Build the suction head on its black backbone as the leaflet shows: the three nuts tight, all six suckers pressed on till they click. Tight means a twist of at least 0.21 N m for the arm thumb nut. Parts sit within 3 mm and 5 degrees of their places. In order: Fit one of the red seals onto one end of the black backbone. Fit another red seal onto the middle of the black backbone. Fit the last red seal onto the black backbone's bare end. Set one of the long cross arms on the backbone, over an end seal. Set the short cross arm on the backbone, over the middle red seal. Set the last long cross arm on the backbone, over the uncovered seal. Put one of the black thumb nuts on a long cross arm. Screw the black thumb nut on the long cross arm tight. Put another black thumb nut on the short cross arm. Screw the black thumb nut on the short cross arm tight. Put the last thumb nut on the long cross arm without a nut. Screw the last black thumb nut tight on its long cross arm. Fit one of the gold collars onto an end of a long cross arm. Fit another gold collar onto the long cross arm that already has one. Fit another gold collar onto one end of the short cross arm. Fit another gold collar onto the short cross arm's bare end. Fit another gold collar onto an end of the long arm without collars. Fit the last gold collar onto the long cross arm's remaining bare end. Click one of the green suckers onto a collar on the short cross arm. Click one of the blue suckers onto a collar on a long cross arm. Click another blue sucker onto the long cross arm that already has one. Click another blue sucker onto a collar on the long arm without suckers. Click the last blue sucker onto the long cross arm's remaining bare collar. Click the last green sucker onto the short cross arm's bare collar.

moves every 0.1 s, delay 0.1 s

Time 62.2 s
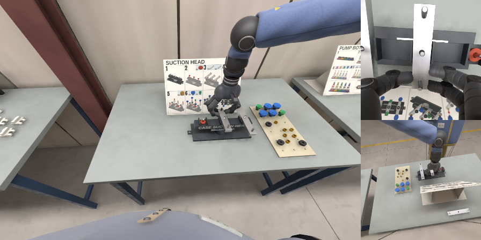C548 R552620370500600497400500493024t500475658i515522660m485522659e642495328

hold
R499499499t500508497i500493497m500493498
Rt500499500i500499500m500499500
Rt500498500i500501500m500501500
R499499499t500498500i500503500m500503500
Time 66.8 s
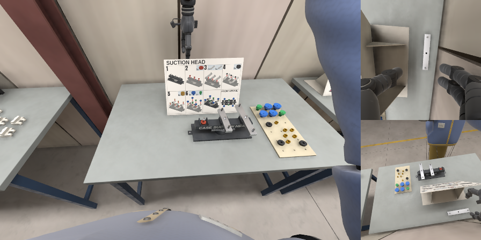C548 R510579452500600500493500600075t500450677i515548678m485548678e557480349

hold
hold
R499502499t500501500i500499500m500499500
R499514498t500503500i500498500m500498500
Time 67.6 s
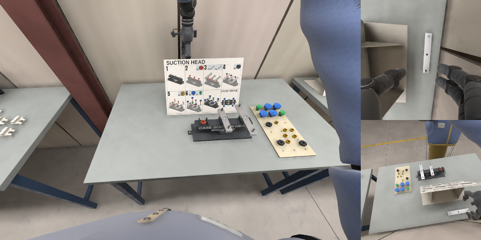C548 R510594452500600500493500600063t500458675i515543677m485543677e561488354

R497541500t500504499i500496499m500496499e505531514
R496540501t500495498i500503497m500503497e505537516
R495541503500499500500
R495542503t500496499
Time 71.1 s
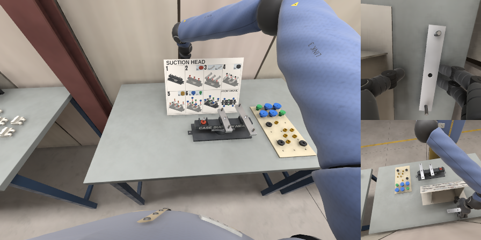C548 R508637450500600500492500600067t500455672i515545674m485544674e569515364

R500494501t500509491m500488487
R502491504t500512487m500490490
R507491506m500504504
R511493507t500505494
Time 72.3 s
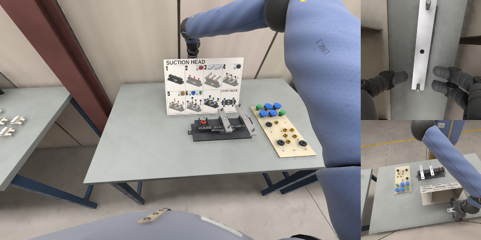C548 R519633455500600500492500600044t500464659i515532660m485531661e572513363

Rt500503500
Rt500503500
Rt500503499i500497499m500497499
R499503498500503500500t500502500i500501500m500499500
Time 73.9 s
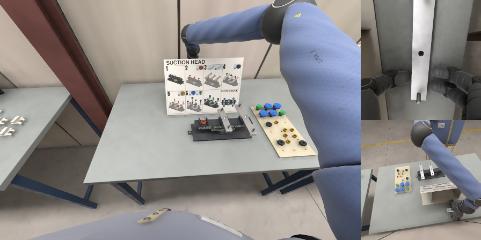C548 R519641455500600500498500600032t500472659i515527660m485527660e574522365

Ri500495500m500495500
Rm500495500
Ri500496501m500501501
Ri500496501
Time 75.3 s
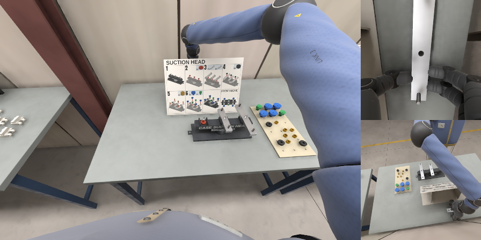C548 R519641455500600500498500600024t500474658i515520659m485521659e574522364

R499489499
R499484499
R499478498
R499473498
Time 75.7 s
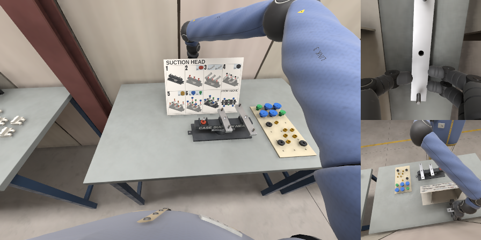C548 R519636454500600500498500600024t500474658i515520660m485520659e575518364

R499469498
R499468499
R499470499e493486497
R499471498e492486497
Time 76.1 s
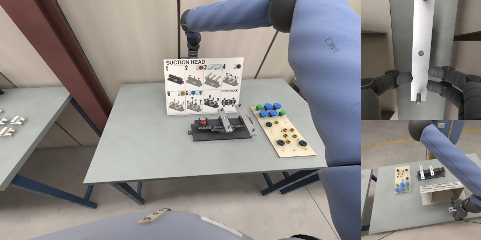C548 R519624454500600500498500600024t500474658i515520660m485520659e575511362

R499470498e493487497
R499470498e494488497
R499470499e493488497
R499471498e492489497
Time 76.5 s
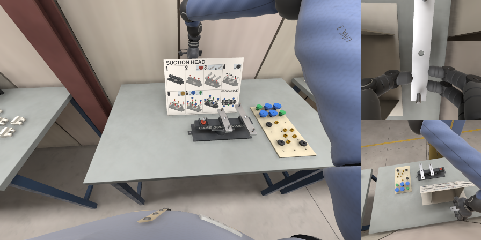C548 R519612454500600500498500600024t500474658i515520660m485520659e574504360

R499470498
R499468498
R499461498e485476492
R499454498e481470489
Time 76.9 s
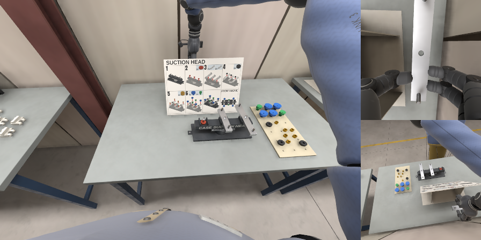C548 R519599453500600500498500600024t500474658i515520660m485520659e572496356

R499447498e480471488
R498446497e477470487
R500445497e476470485
R500446493500499500500
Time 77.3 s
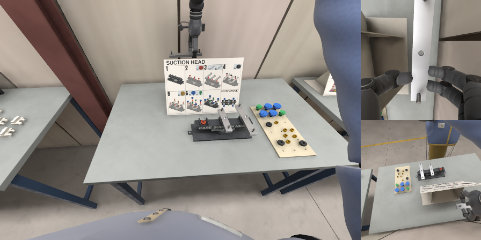C548 R519577453500600500498500600024t500474658i515520660m485520659e565481350

R501452481499494500500
R502459469499488500500
R503471457499485500500e525469476
R504480450499483500500e533470474
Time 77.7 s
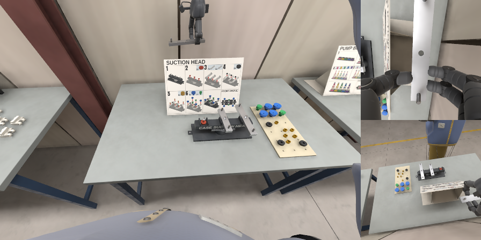C548 R521560441500600500483500599024t500474658i515520660m485520659e571467340

R504488447499481500500e536475475
R503493447498480500500e535481477
R503496446498479501500e534483477
R503497446498478501500e533485476
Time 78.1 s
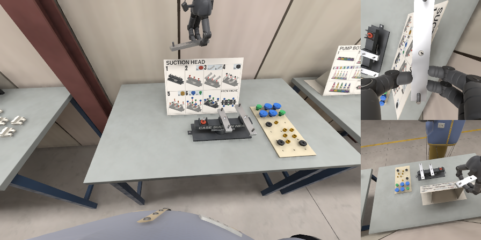C548 R523557420501600500456500590024t500474658i515520660m485520659e587456329

R503498446498477501500i500485492m500487495e531486477
R503499445498477501500e529488477
R503500445498477501500e529491479
R503503446498476500500e531498483
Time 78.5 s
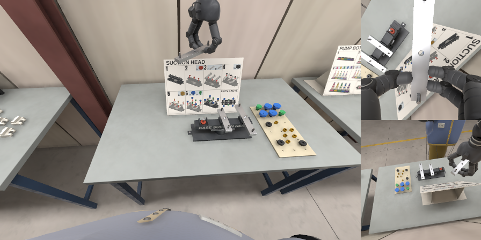C548 R525557397500600500429501571024t500474658i515520660m485520659e600449318

R504509448498476500500e530502487
R503516450497477501500e527503489
R502526456497477501500e523506494
R501535463498477501500e519511501
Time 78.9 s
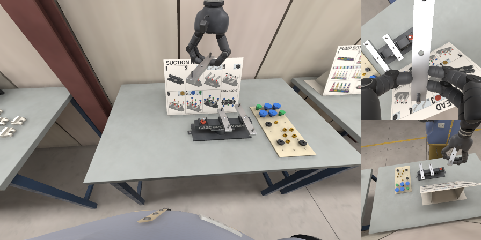C548 R526564377501600498410501543024t500474658i515520660m485520659e611450312

R501544473498478501500e514516510
R500548483498480501500e508519517
R499550491498481501500e504523522
R499551494499482501500e502524523
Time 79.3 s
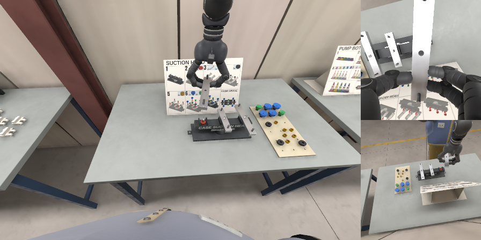C548 R527584370500600497401501514024t500474658i515520660m485520659e614457318

R499551495499484501500e500525524
R499549495500486501500e499525524
R499541497500491500500e499523521
R499530498500496500500e500519516
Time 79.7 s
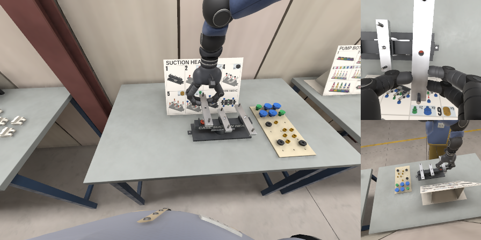C548 R527605368501600496400500494024t500474658i515520660m485520659e613466327

R499515499e501512509
Re502505503
hold
hold
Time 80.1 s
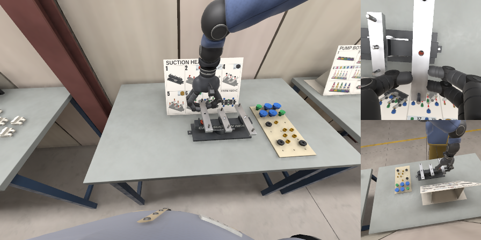C548 R527609368501600496400500493024t500474658i515520660m485520659e613468329

R499499499
R499500499
R498501498500500501500
R498501497
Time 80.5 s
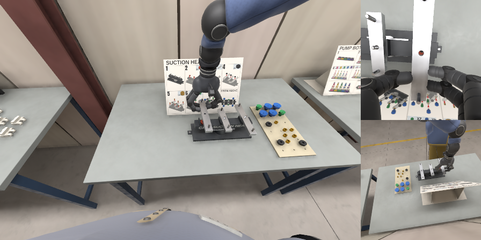C548 R527610368500600497400500493024t500474658i515520660m485520659e613469330

R499501497
R499502498
R498503499
R499504499
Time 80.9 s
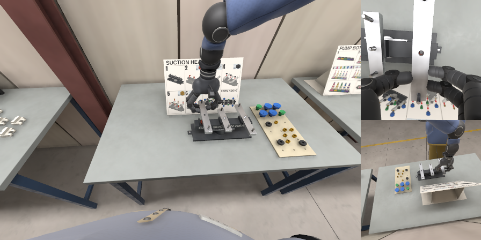C548 R527612367499600497400499493024t500474658i515520660m485520659e614470331

R499503499
R499503499
R499503499
R499504499
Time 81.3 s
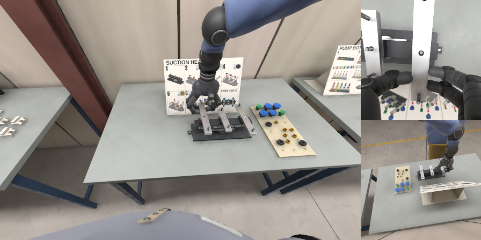C548 R527614367499600497400499493024t500474658i515520660m485520659e614472332

R499504499
R499504499
R499503499
R498503499
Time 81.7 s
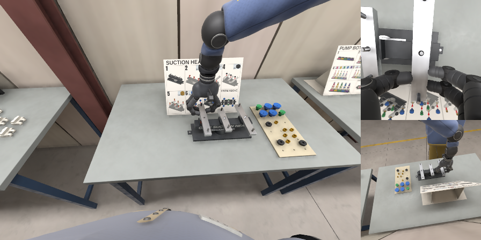C548 R527616367499600497400499493024t500474658i515520660m485520659e613473333

R498503499e498502503
R499504499
R499503499
R499504499
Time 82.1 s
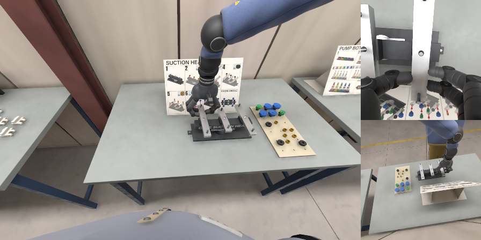C548 R527618367500600497400499493024t500474658i515520660m485520659e613474334

R499503499
R499502499
hold
hold
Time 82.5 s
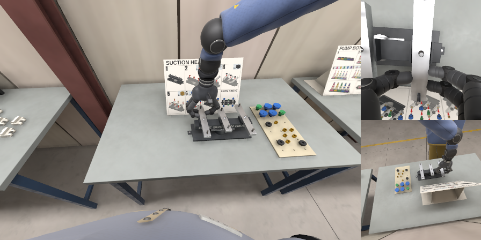C548 R527620367499600497400499493024t500474658i515520660m485520660e613475334

R499499499t500512495i500489494m500490496
Rt500504498i500496498m500496499
Rt500499500i500501500m500501500
Rt500498500i500502500m500502500
Rt500497500i500503500m500503500
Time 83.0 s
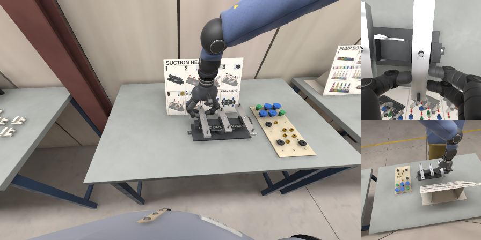C548 R527620367499600496400499493027t500472658i515522660m485522660e613475335

Rt500496500i500504500m500504500
Rt500495500i500507500m500508500
Rt500498500m500506500
hold
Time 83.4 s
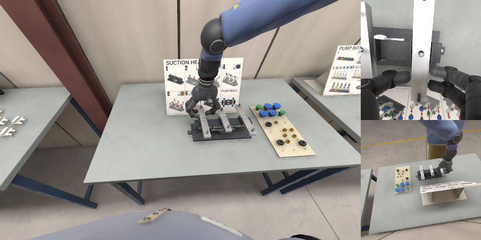C548 R527620367499600496400499493037t500468658i515527660m485527660e613475335

Rt500501500
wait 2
R499498499
R499493499
R499487499
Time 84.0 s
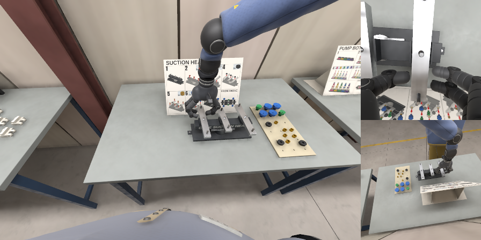C548 R527620367499600496400499493039t500469658i515530660m485530660e613475334

R499481499
R500477499501500500500e503487488
R506469499502500499500e507481481
R513463499502500499500e514480475
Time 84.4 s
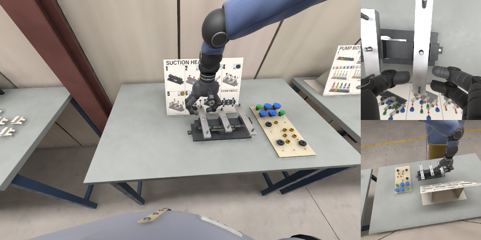C548 R528611367499600497400499493039t500469658i515530660m485530660e615468328

R521468499502500500500e521485474
R524478499
R517489499
R505495500500500499500
